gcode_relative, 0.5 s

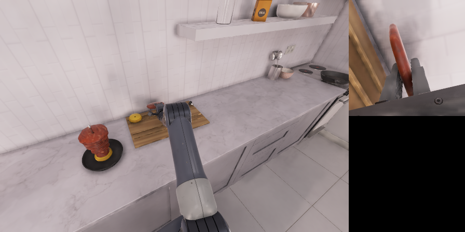R 845 -165 87, 98 -5 -19, 19 -1 98, 16. Base. Camera 18 114 701, 69 -36 -63, -46 -89 0

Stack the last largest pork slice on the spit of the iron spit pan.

G91 G1 X-28.2 Y20.3 Z37.5 A0.9 B-1.7 C5.5 S15.3
